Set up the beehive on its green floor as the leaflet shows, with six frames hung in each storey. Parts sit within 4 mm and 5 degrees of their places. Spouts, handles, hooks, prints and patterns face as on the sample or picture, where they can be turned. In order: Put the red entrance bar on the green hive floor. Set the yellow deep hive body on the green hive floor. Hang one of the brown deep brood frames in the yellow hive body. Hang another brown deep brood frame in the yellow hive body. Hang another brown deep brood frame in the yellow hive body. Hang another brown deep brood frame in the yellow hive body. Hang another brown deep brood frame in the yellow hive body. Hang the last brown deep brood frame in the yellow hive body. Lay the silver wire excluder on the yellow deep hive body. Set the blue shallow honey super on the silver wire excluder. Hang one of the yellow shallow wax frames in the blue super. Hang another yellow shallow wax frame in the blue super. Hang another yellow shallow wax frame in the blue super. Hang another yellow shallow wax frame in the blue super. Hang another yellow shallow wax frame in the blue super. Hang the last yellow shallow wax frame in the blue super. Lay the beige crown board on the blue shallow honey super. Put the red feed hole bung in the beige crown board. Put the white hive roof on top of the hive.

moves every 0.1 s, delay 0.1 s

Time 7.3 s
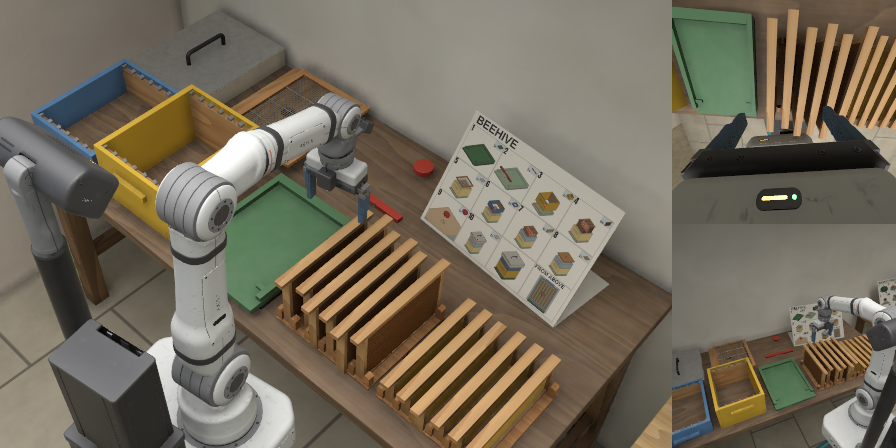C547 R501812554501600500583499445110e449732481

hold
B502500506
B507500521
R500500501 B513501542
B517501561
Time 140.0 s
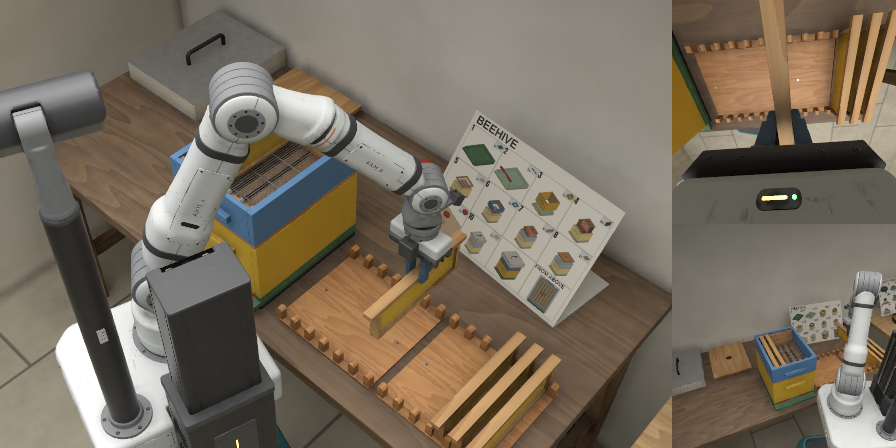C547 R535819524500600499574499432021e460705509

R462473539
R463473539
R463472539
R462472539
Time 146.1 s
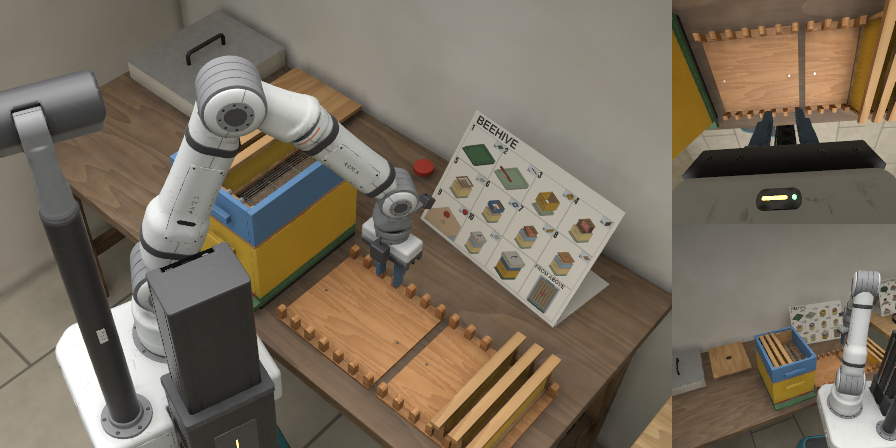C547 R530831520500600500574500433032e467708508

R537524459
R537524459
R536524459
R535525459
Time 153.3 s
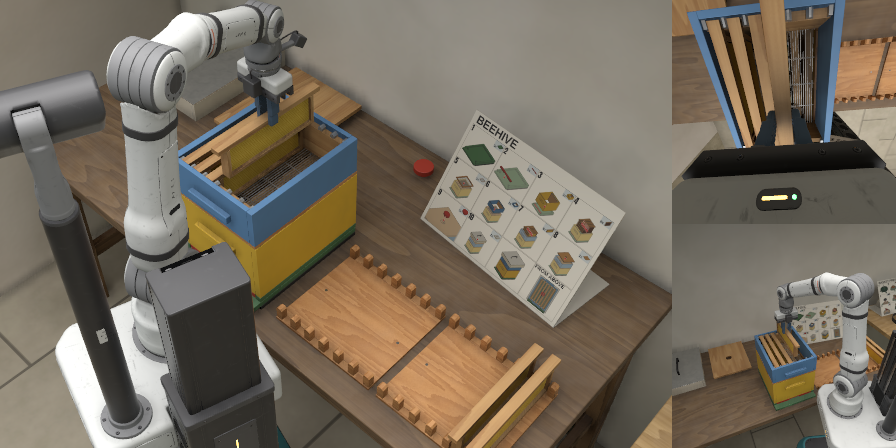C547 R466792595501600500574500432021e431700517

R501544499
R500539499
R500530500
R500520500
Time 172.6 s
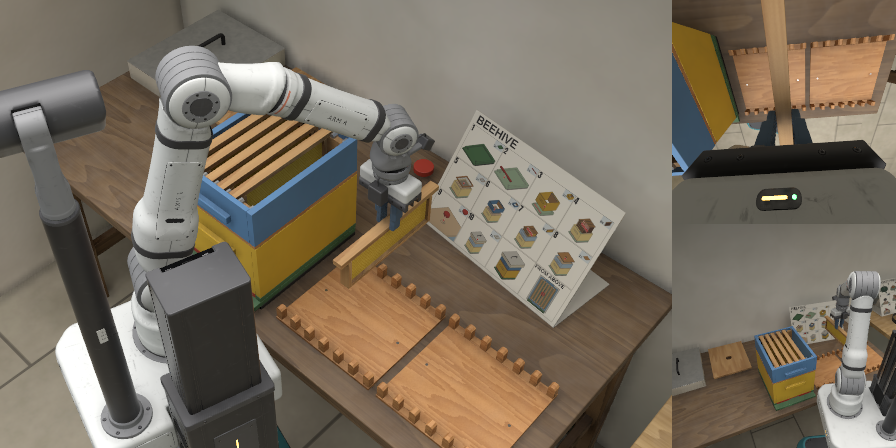C547 R521802541501600500574499433021e443701509

R463479539
R463479539
R462479539
R463479539
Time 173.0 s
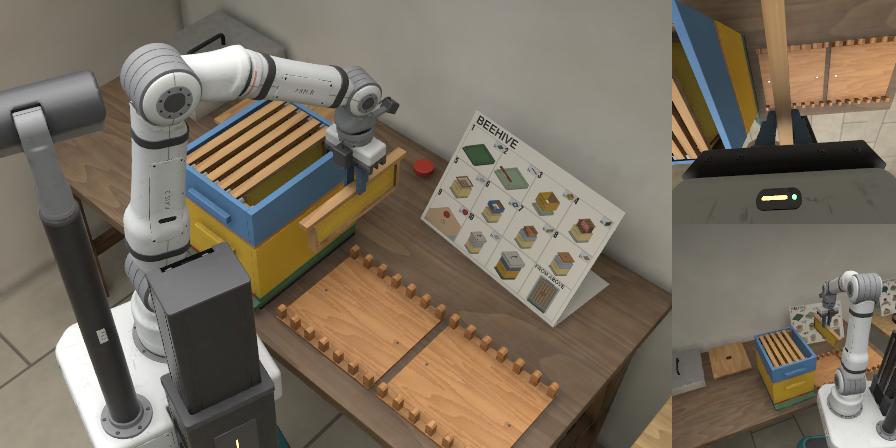C547 R506793556501600500574499433021e433699508

R462480539
R462481539500500501500
R463486539
R466493537
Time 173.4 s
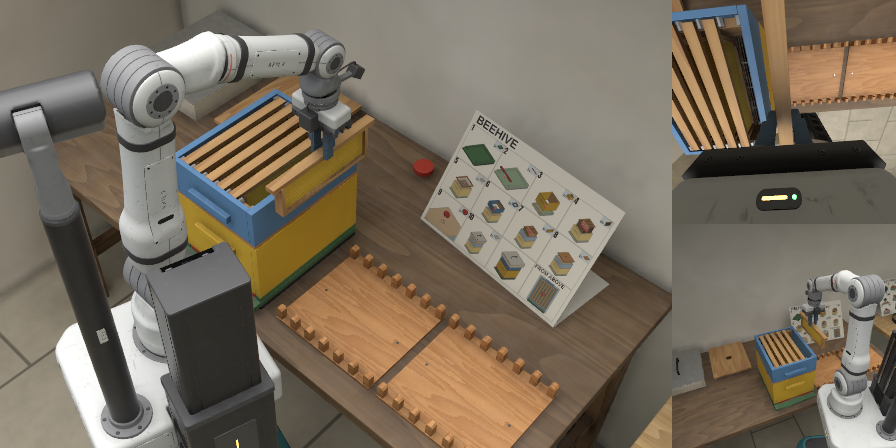C547 R490786571501600500574499433021e430699507

R473499529
R481502520
R490502511
hold
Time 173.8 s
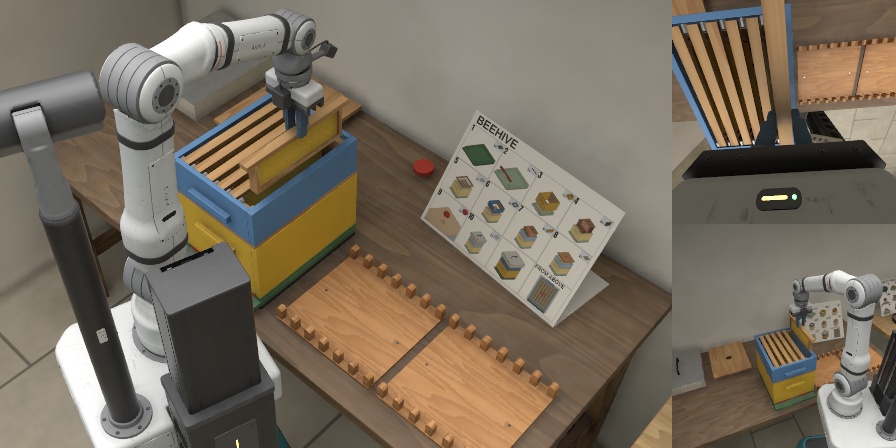C547 R480785582501600500574499433021e430699509

hold
hold
hold
R500509500
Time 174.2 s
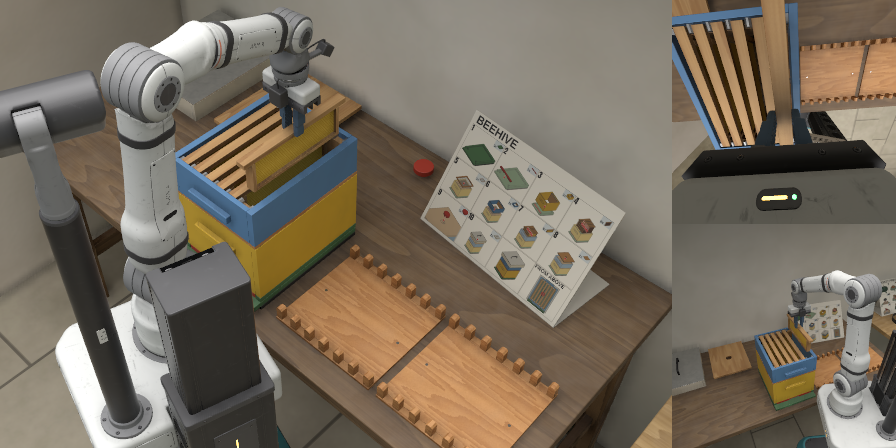C547 R479785582500600500574500433021e430699509

R500519500
R500532500
R500539500
R500541499
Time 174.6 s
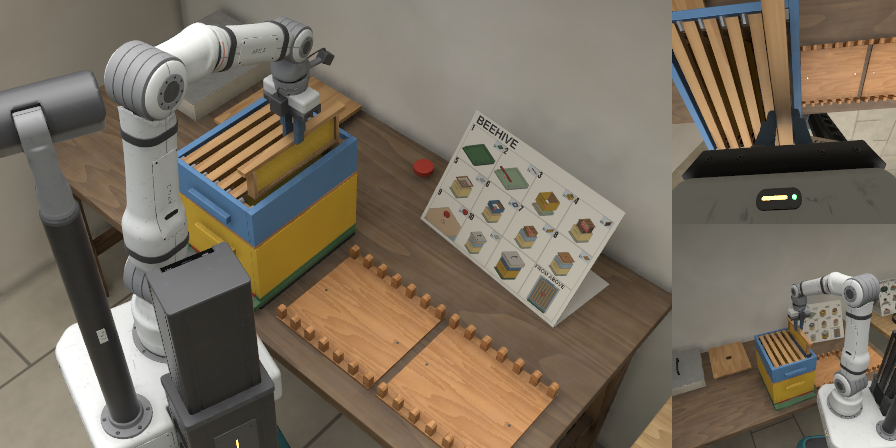C547 R479795582500600500574500433021e432700513

R500536499
R500527499
R500518500
R501509500
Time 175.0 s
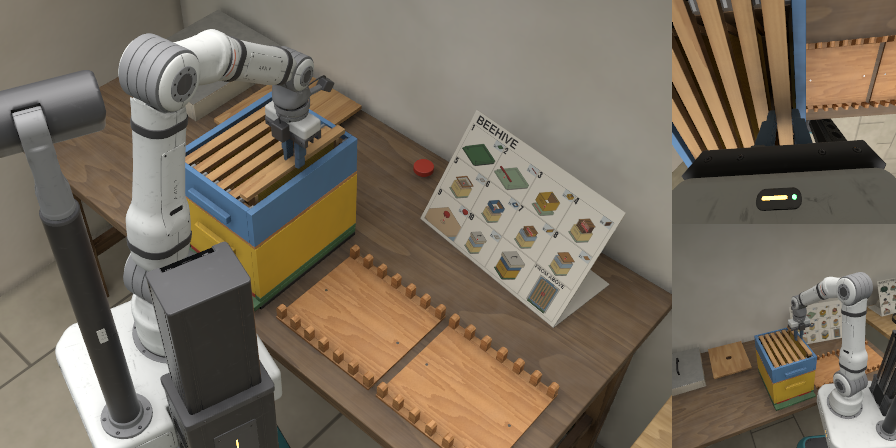C547 R479808582500600500574500433021e436701517

R500504500500500500510
R500501500500500500504
hold
hold
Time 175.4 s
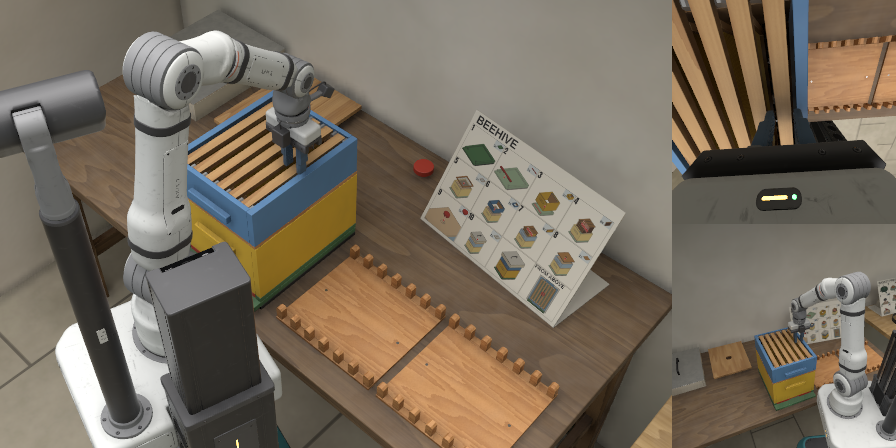C547 R479810582500600500574500433031e436701518

R500500500
hold
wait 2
R500493500
R500485500
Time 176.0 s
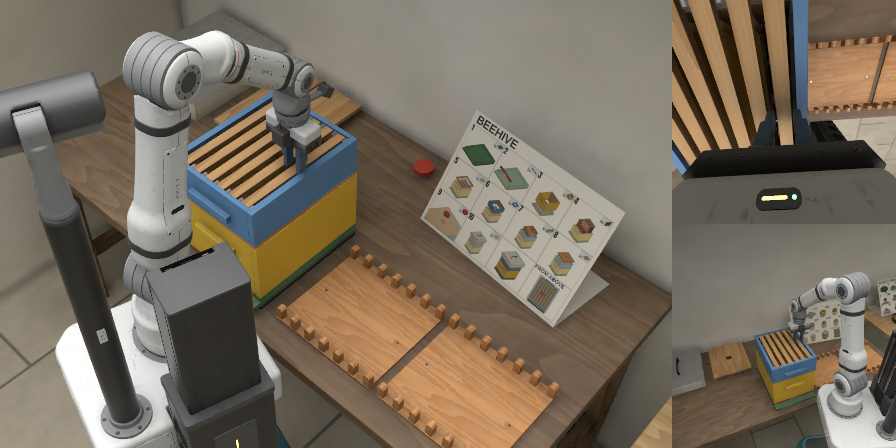C547 R480809582500600500574500433025e436701518

R500482500
R500484500
R500491500
hold
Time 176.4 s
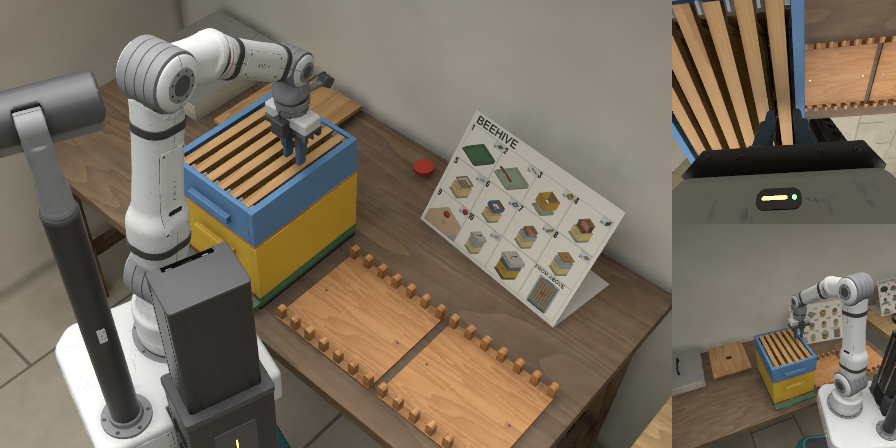C547 R480803582500600500574500433025e434700515

R500500500
hold
hold
B504500502
B511500504
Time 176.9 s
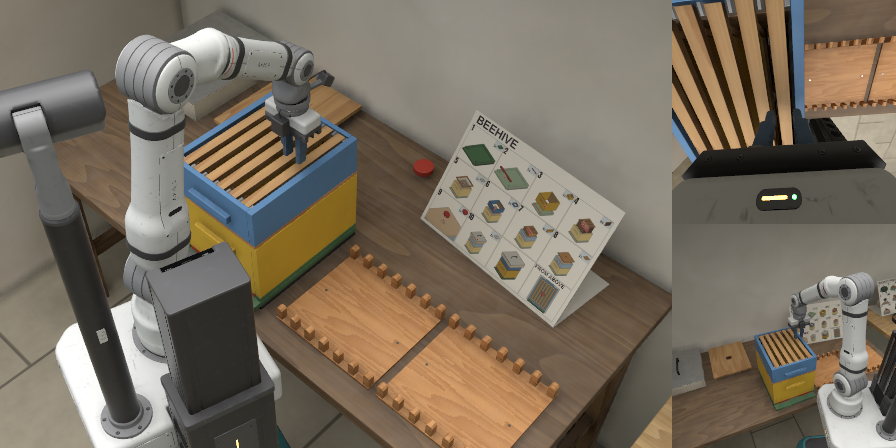C547 R479803582500600500574500433025e434700515

B520500509
B528500514
B536501520
B542501525
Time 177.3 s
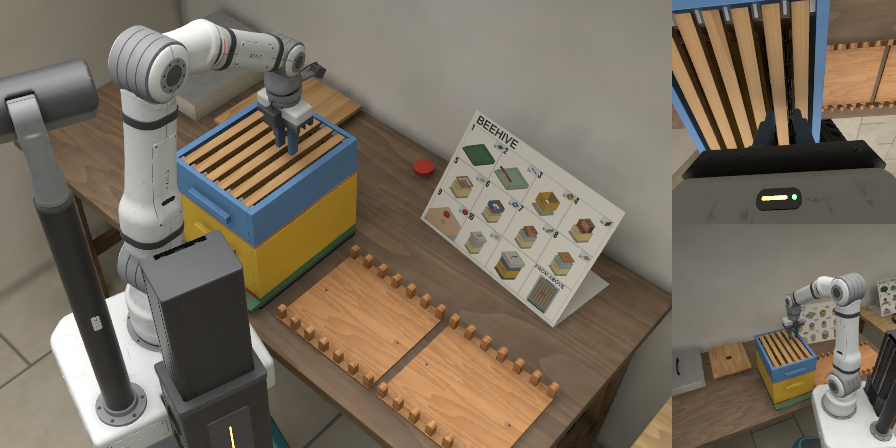C547 R472803592500600500575500434025e428700525

R499500501 B548501528
B552502531
B556502534
B558502535
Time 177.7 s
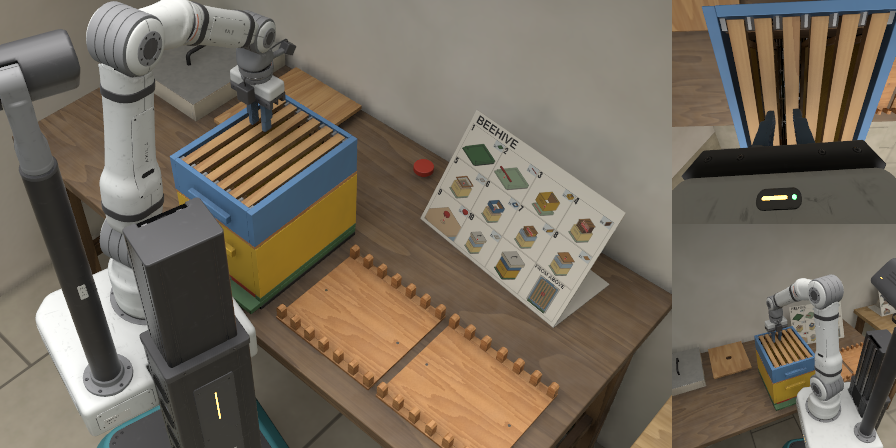C547 R456803612500600500579500438025e415700542

B558503535
B557503535
B554503533
B550504530
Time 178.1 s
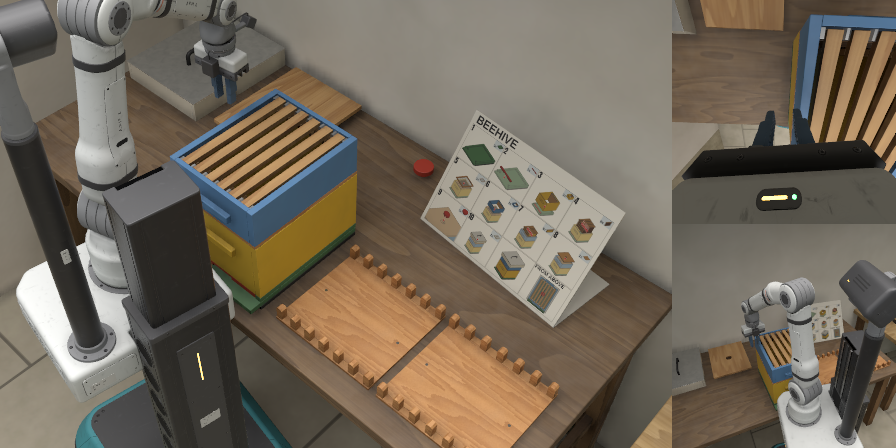C547 R435803634500600500583500444025e400700561

B545504527
B539504521
B532504514
R501500499 B524504508
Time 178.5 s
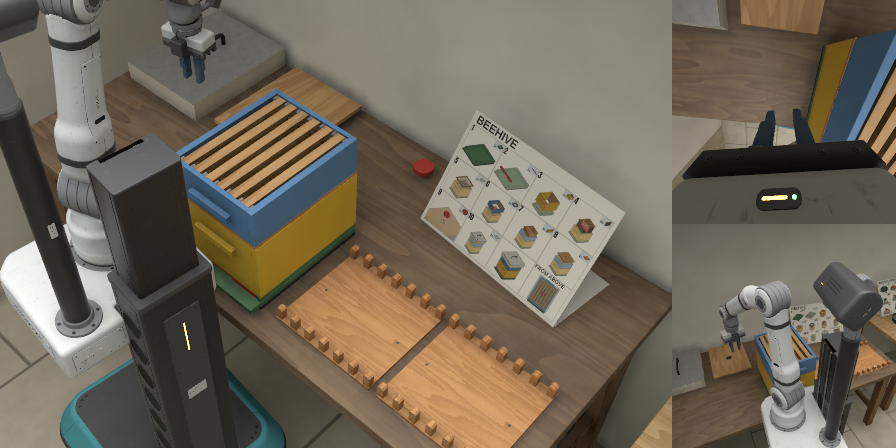C547 R418803649500600500586500450025e387700574

B516505501
hold
hold
hold
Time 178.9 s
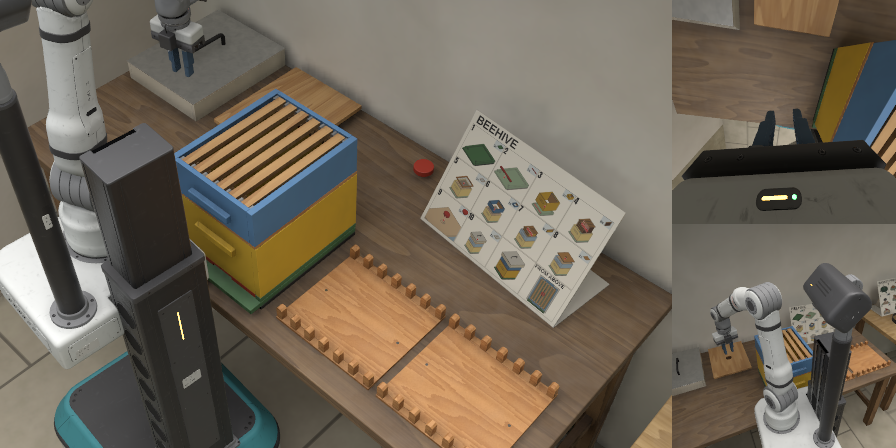C547 R414803652500600500587500450025e385700577

hold
hold
hold
R502490501 B500500500
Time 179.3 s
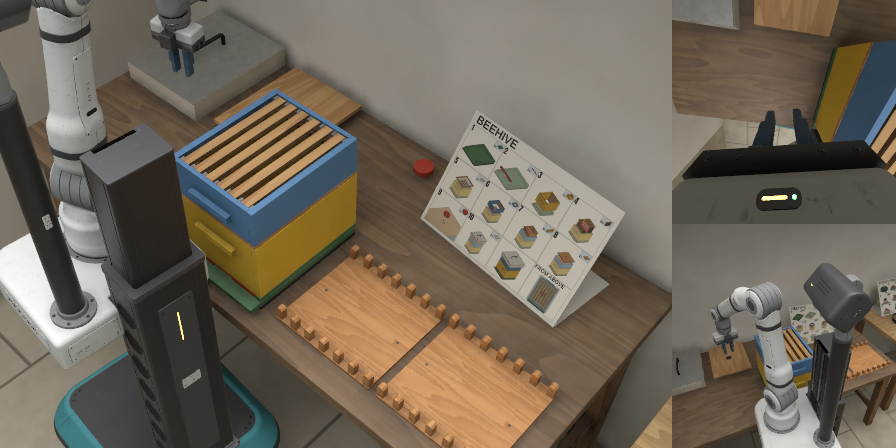C547 R414803652500600500587500450025e385700577

R506485504500501500540
R517499511500502500540
R528521518500503500540
R535536523500503500540
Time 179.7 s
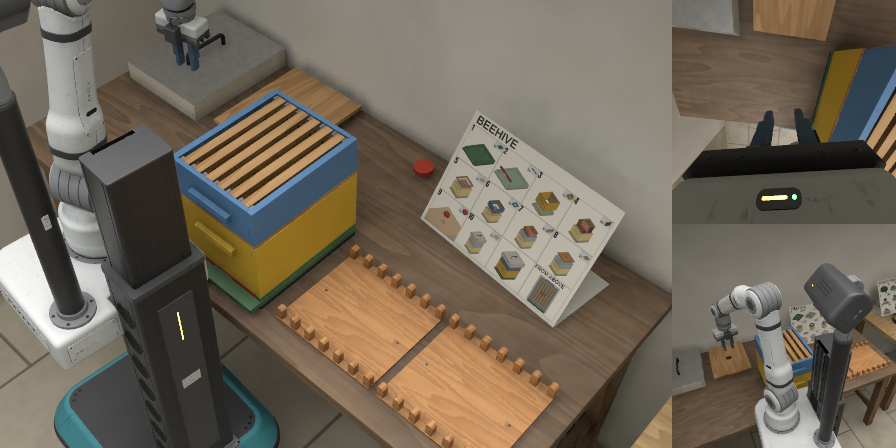C547 R421804656500600500586500448038e387701582

R536538523500503500540
R536538522500503500540
R537538523500503499540
R536539524500503499540
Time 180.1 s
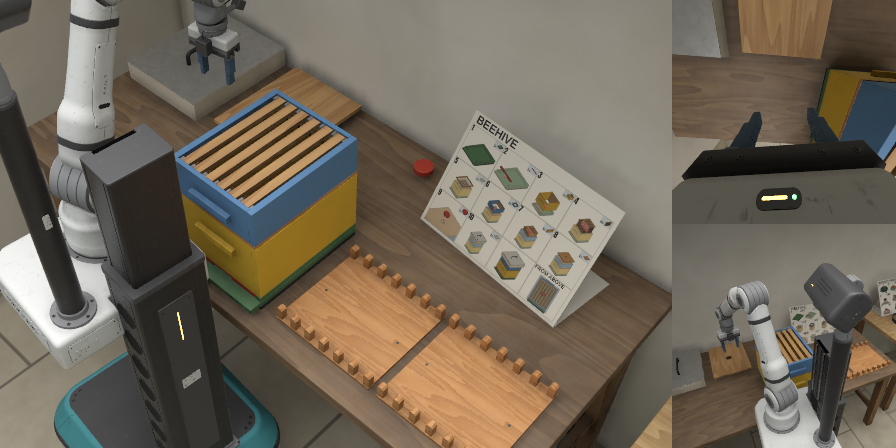C547 R435819666500600499583500445074e399708599

R536538523501504499536
R536538523501504500500
R536538523501503500500
R536538524500503499500
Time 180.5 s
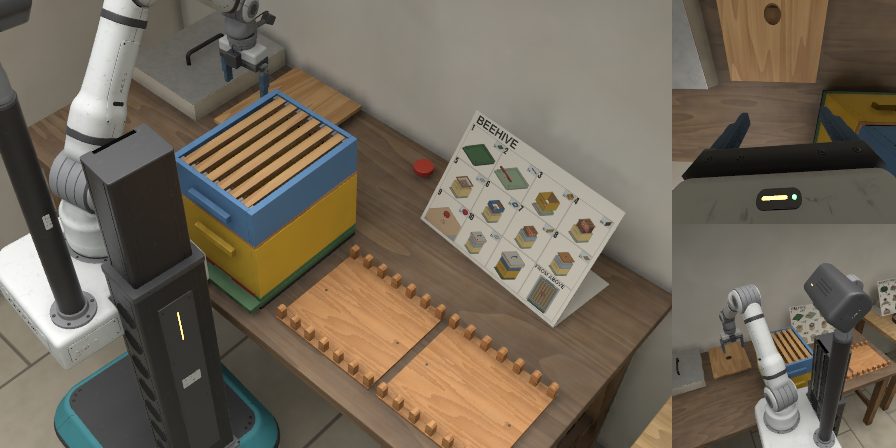C547 R450835675500600500580500441110e411720614

R536538524500504499500
R536538523500504499500
R536538523501503500500
R536538523501503500500
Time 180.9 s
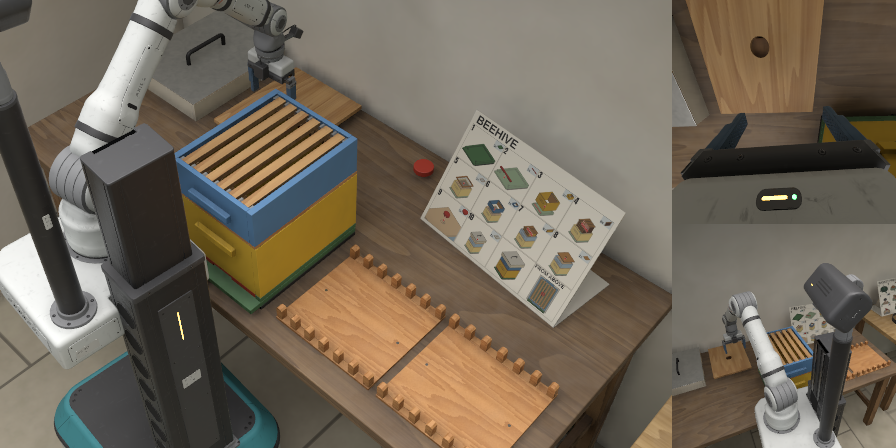C547 R465850685500600499577500437110e423736625

R536538523501504499500
R535536523500504499500
R532534521500503499500
R522529514
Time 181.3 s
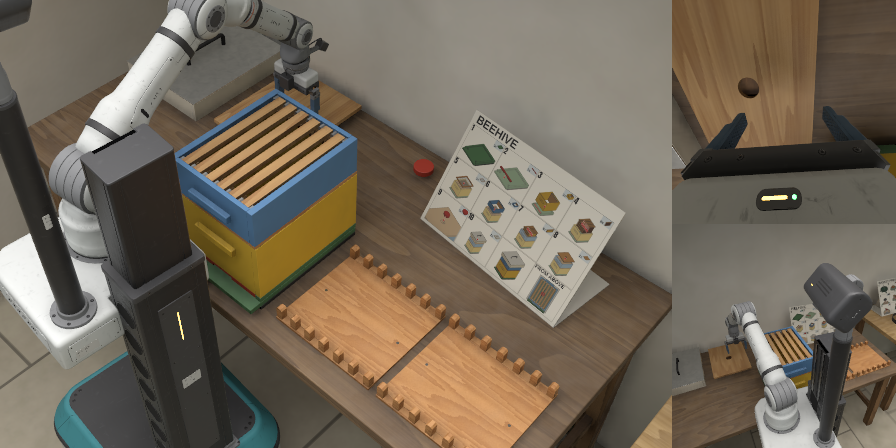C547 R479865694500600499574499433110e433755634

R511522507501501500500
R504511503
hold
hold
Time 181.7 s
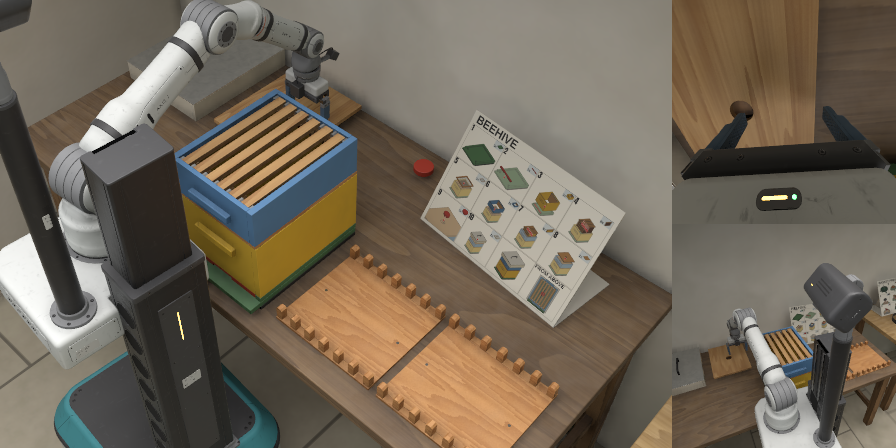C547 R482872696500600500573500432110e435761635

hold
hold
R499511500
R499521500
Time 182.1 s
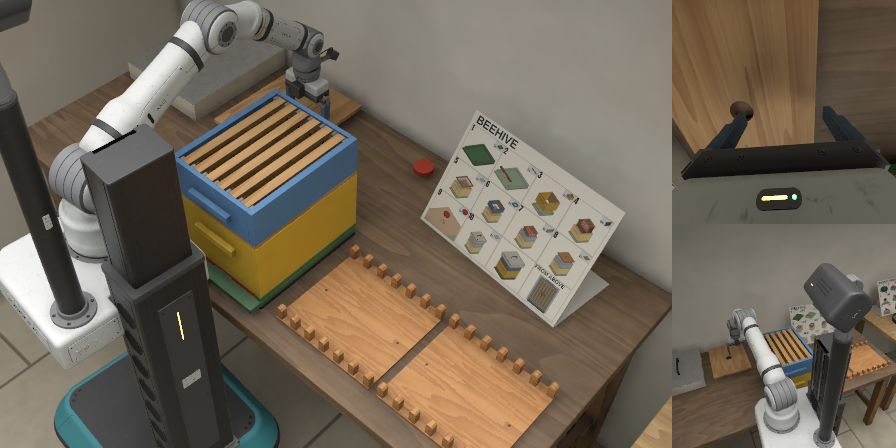C547 R482873696500600500574500432110e435762636

R499525500
R500519500
R499511500
hold
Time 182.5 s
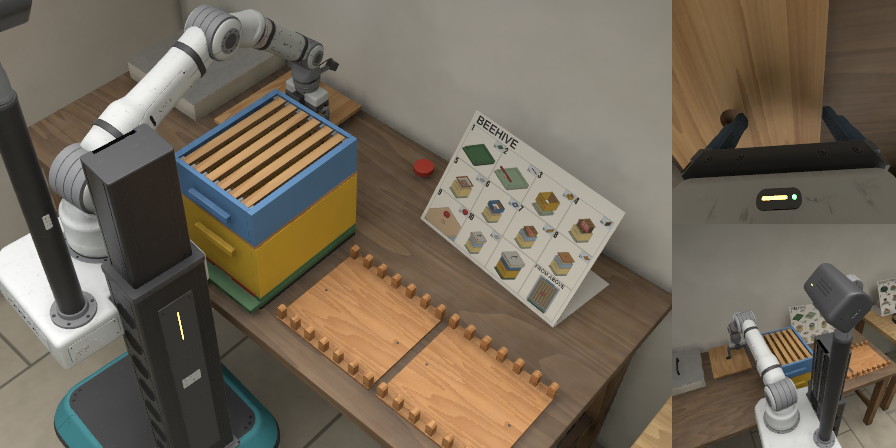C547 R482881696500600500574500432110e436767637

hold
R500499499500500499460
R500500500500500499460
R500500500500500500460
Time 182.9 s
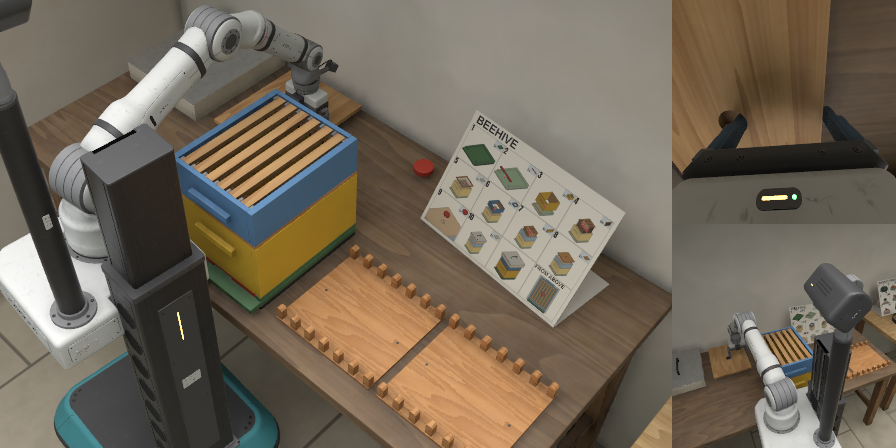C547 R482881696501600500574499432105e436767637

R500500500500500500490
R500498500500500500490
R500489500500500500490
R500477500
R500460498
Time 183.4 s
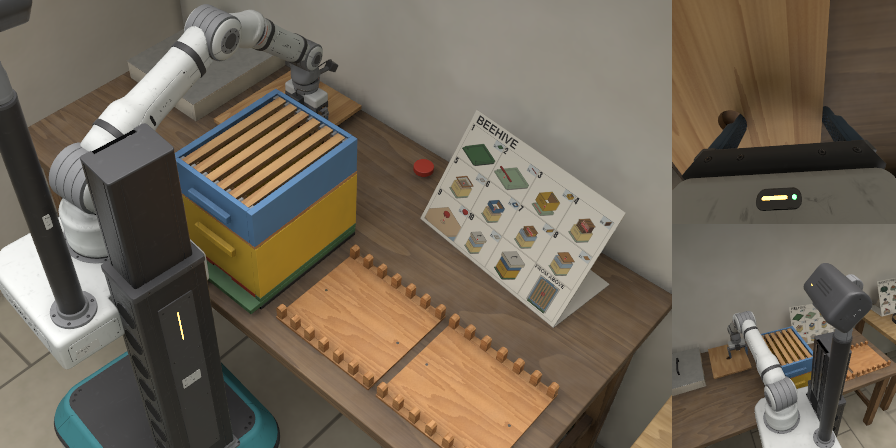C547 R482879696501600499574498432105e435764637

R500448496
R499441493
R499441492
R500441492
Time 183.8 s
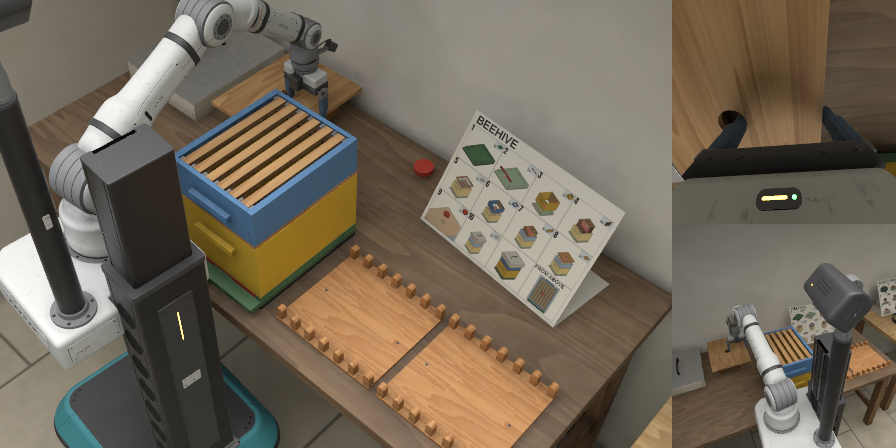C547 R481859694502600500574498432105e432750631

R500441492
R500441492
R499442492
R500442492
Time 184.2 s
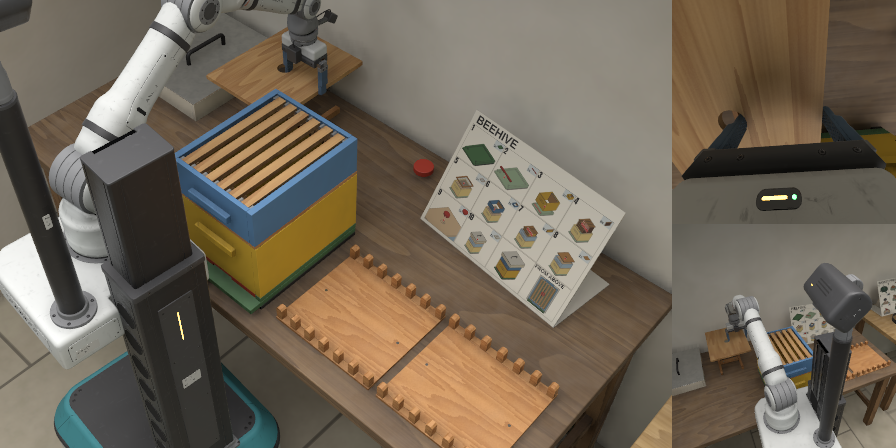C547 R481835690502600499574498432105e427737624

R500442490
R499445483
R498450474
R497461462
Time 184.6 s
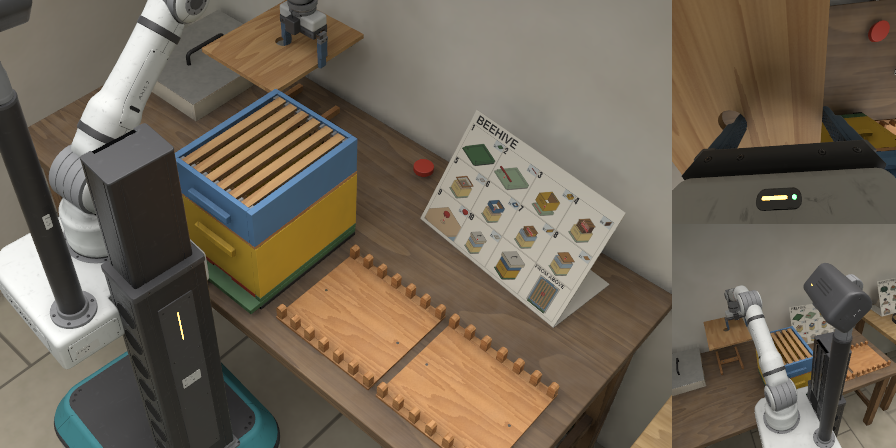C547 R481813685502600499574498432105e423727615

R497473452
R497486446
R497494443
R496499443
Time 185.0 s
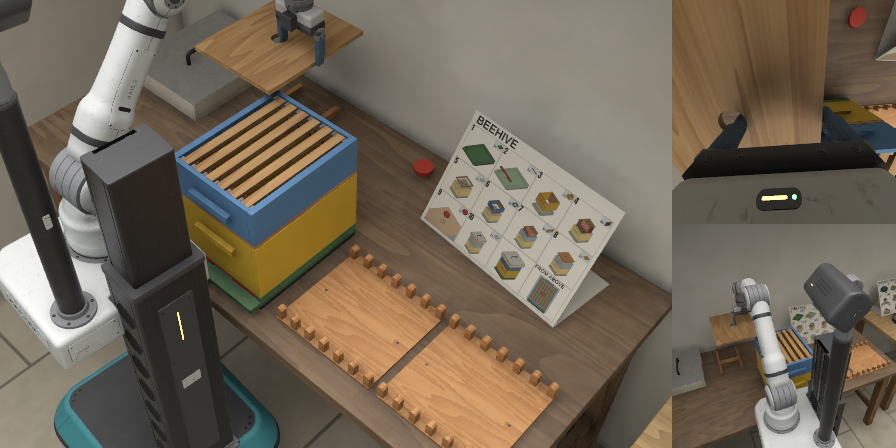C547 R480803665502600500574498432105e417715600

R496499442
R496498443
R497498443
R497499443
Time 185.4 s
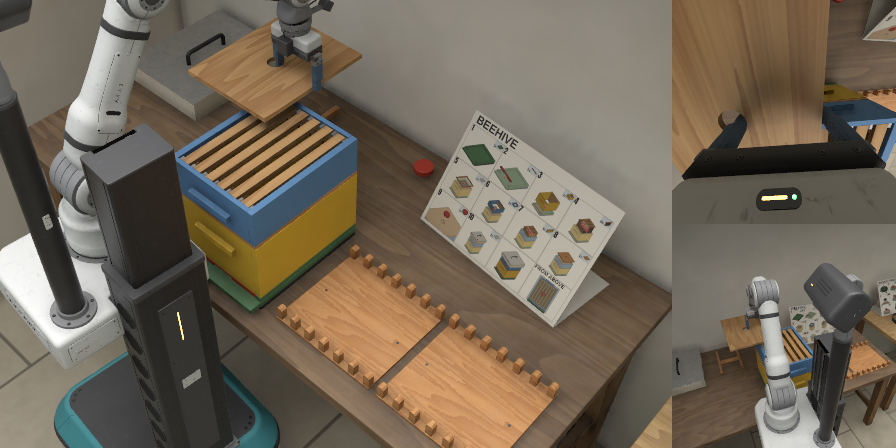C547 R479804642502600500574499432105e411708587

R497499442
R496498442500500501500
R496498443
R496499443
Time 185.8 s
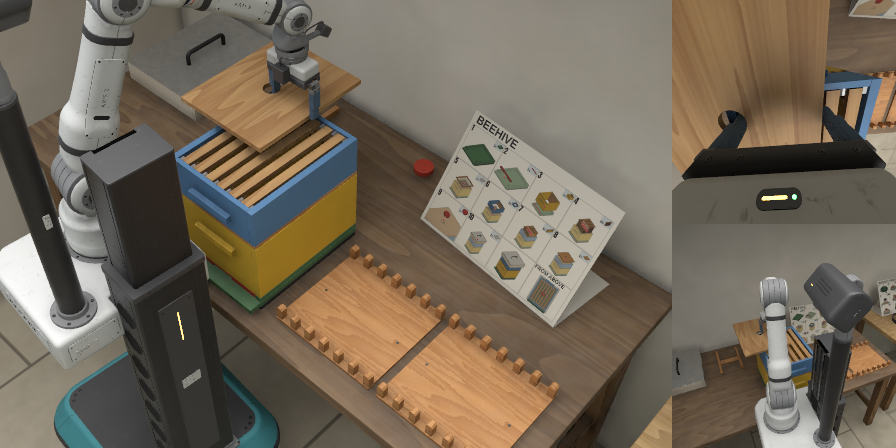C547 R478804618502600499574499433105e404703576

R497499443
R497500445
R497501449
R498503461
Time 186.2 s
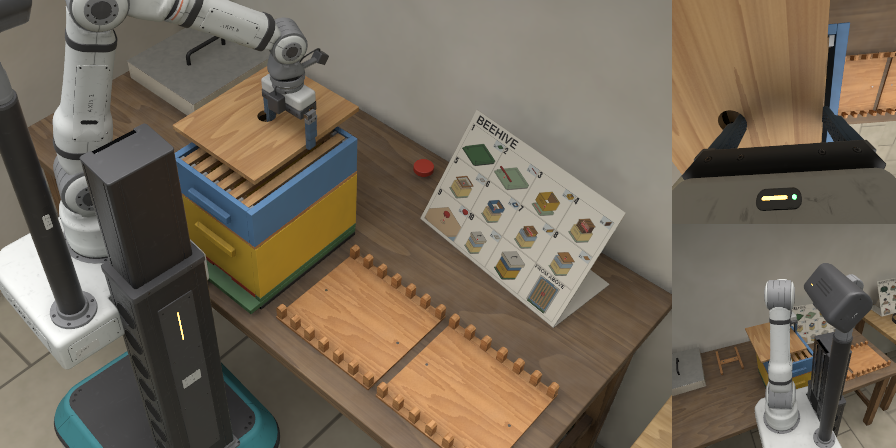C547 R476804595501600499574499433105e398701568

R499503473
R500502487
R500499496
R500498500
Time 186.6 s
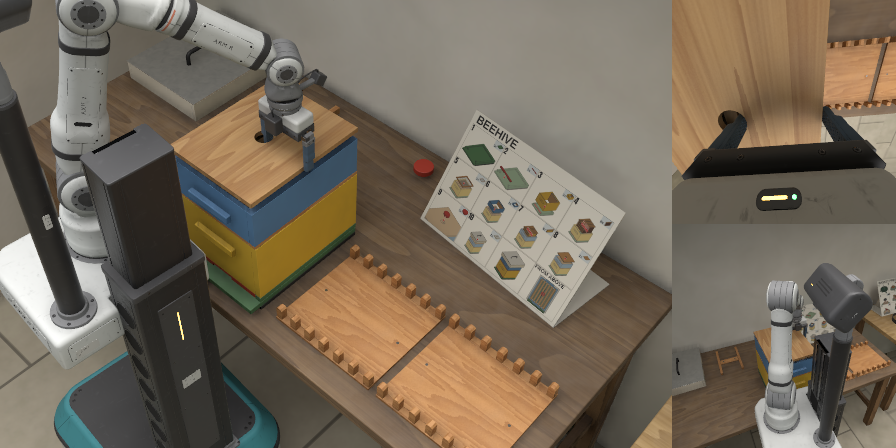C547 R476806585501600499574498432105e398701566

R500498500501500501500
R500499500
hold
R499499501501500501500
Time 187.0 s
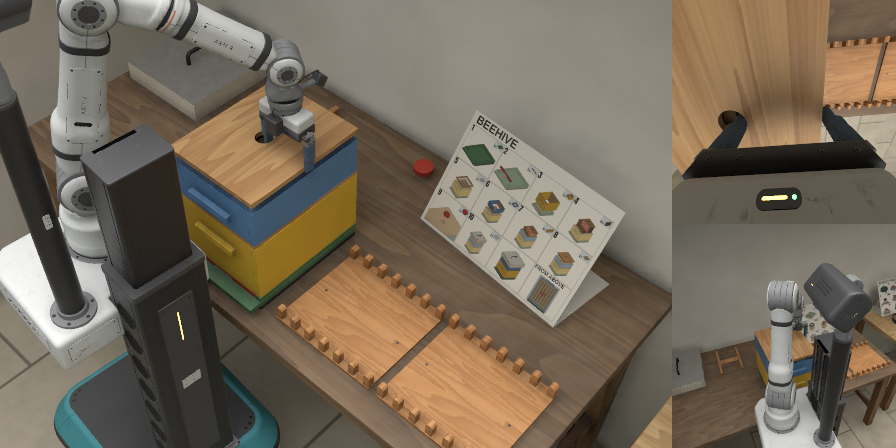C547 R476806585501600499574499432105e398701566

hold
R500503500
R500510500501500501500
R499513501
R499508501
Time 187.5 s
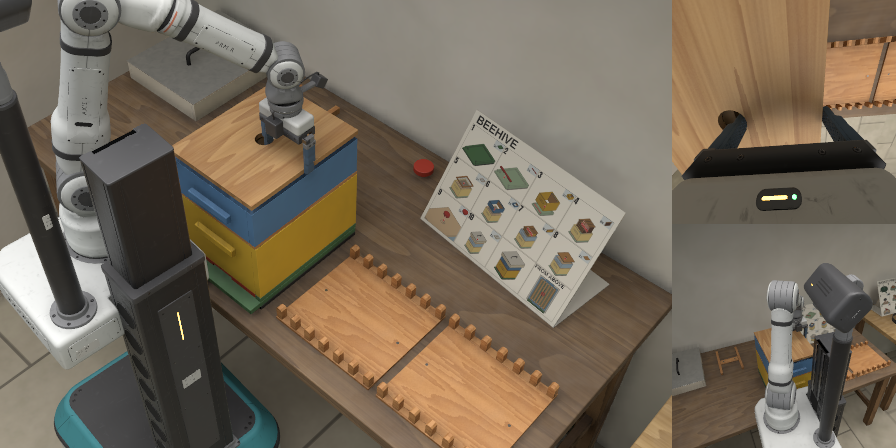C547 R476809585501600500574499433105e400701567

R499503501500500500510
hold
hold
hold
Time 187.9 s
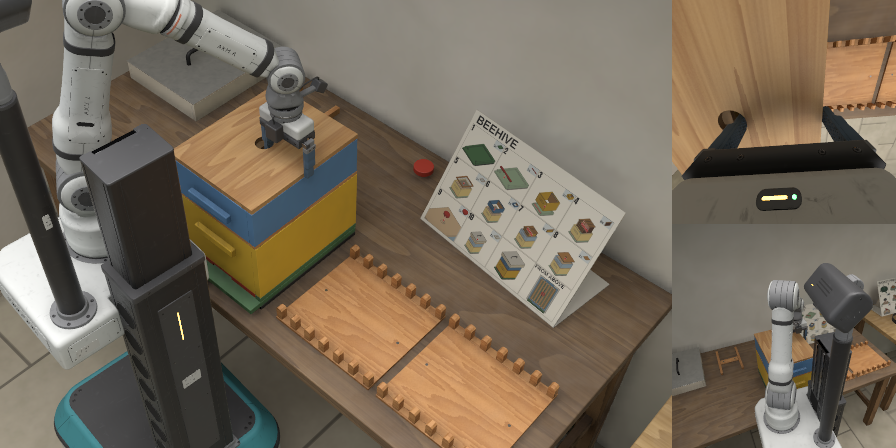C547 R476810585501600500574499432110e400701567

hold
hold
R500489500
R500479500
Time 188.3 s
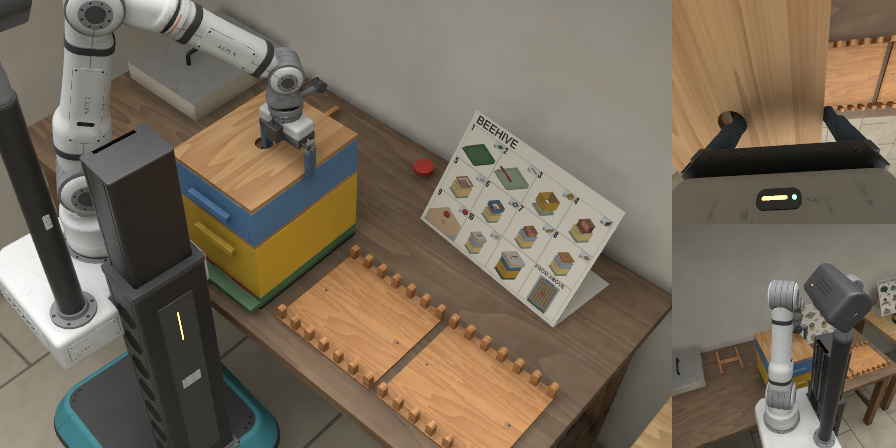C547 R476809585501600500574499432110e400701567

R500474500
R500478500
R500487500
hold
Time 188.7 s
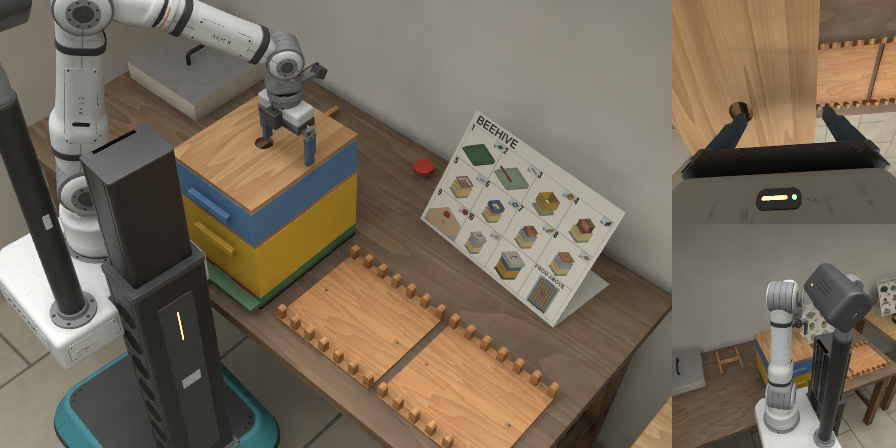C547 R476800585501600500574499432110e395700566

R500499500
hold
R500500500 B500500499
B504500493
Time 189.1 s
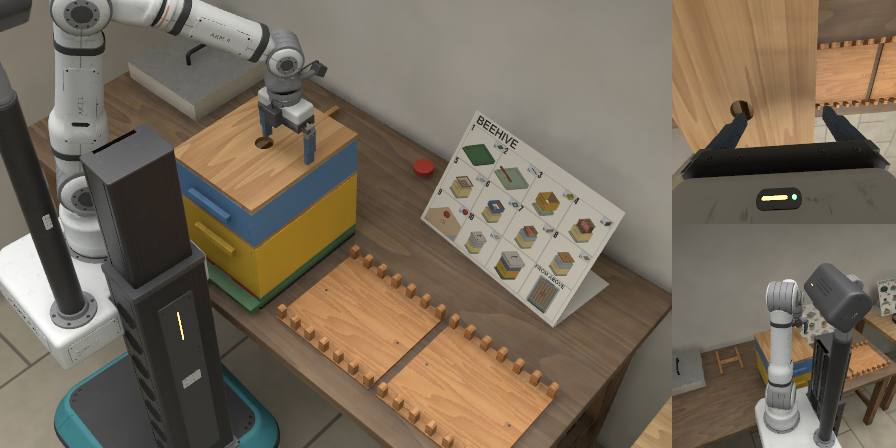C547 R476800585501600500574499432110e395700566

B512500481
B521499464
R499499501500500500500 B529499447
B536499432
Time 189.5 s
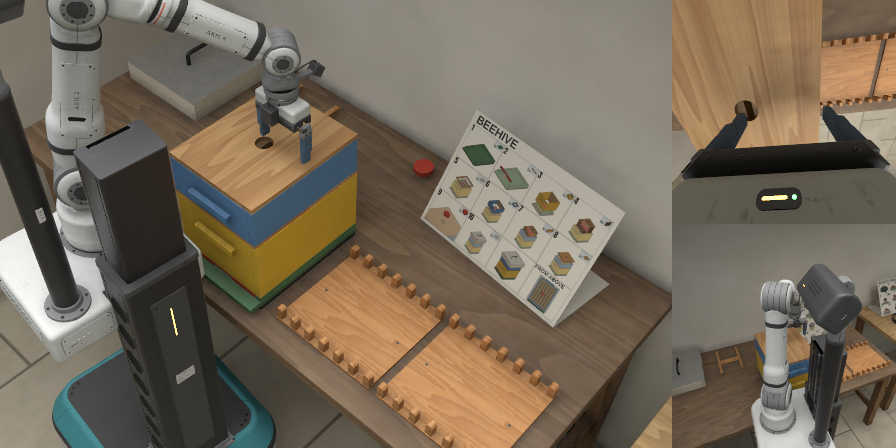C547 R473800587501600500570499429110e392700571

R500500499 B543498416
B548498403
B551499393
R500500499500501500500 B551498383
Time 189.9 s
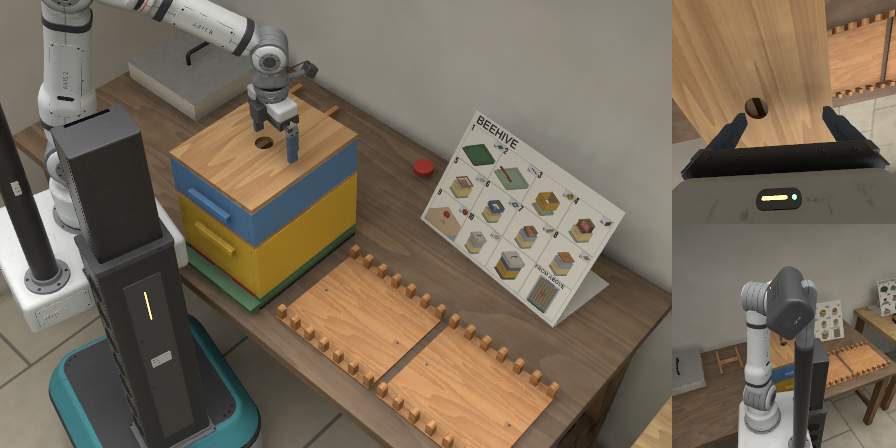C547 R467800588500600500558499419110e384700586

B551497377
R501500500 B548497376
B544496379
B539495386
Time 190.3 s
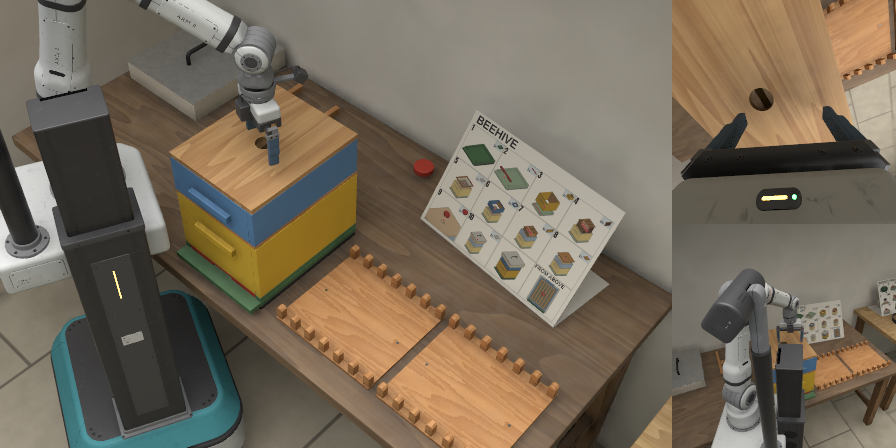C547 R461800586500600500539499408110e379700602

B533496400
R500500500 B525497416
B517495437
R502501502 B508496460
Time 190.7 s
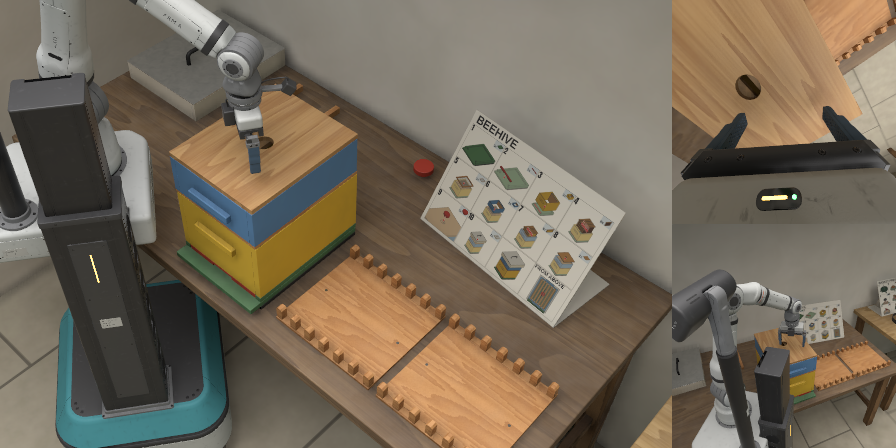C547 R456800582500600499523499403110e378700610

R500500500500499500500
R499500499
hold
hold
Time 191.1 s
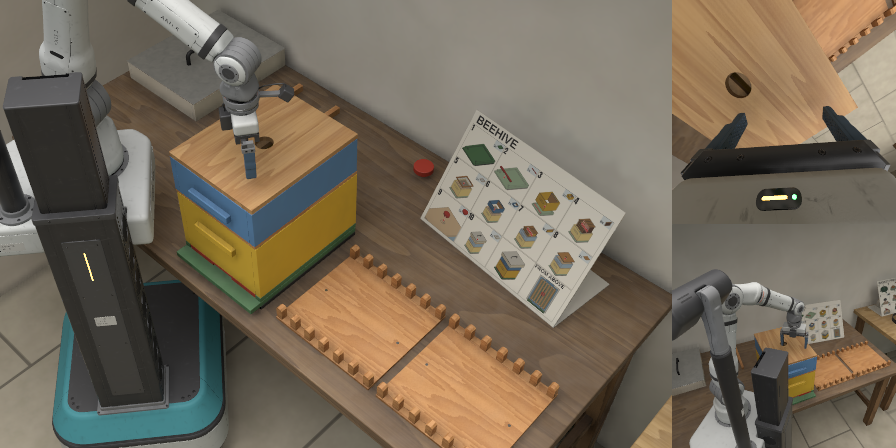C547 R455800579500600499521499402110e378700610

hold
hold
hold
R502489501 B500500500
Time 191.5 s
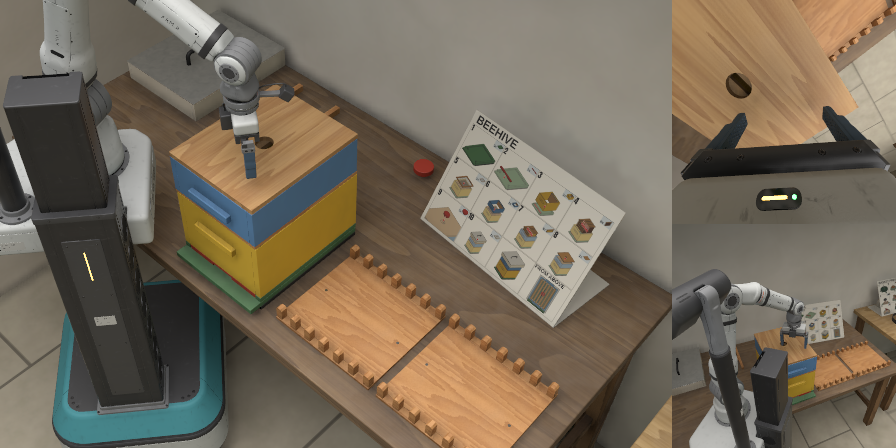C547 R455800579500600499521499402110e378700610

R506480505500500499460
R521484516501498498460
R535496528502497496460
R546504535502496495467
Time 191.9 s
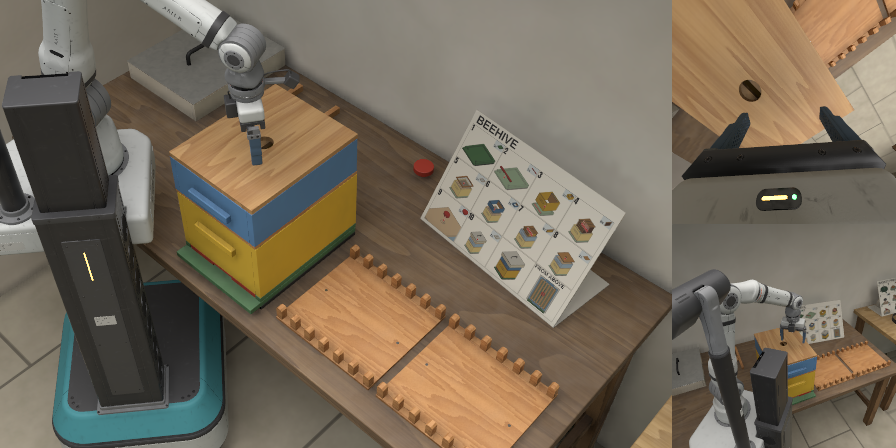C547 R463795585503600501523500403093e380701611

R548505537502497494500
R548505537502497494500
R549506537502496494500
R549506537502496494500
